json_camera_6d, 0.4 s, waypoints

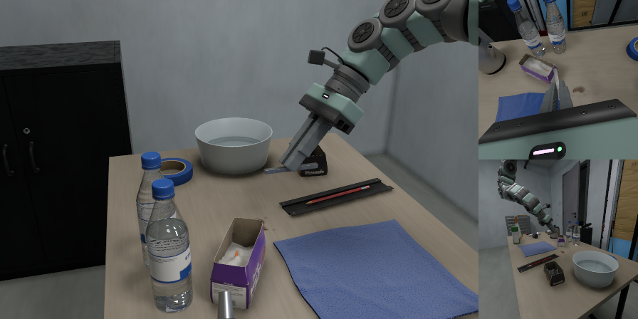R 92 4 814, -59 81 9, -41 -39 82, 7. Base. Camera 1284, -1 -90 -43
{"arm": {"position": [0.092, 0.004, 0.814], "rotation": [-0.699, -0.446, -0.559, -0.410, -0.391, 0.824], "gripper": 0.007}, "base": [0.000, 0.000, 0.000]}

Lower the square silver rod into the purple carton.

{"arm": {"position": [0.062, 0.037, 0.764], "rotation": [-0.508, -0.299, -0.808, -0.768, -0.267, 0.582], "gripper": 0.000}, "base": [0.000, 0.000, 0.000]}
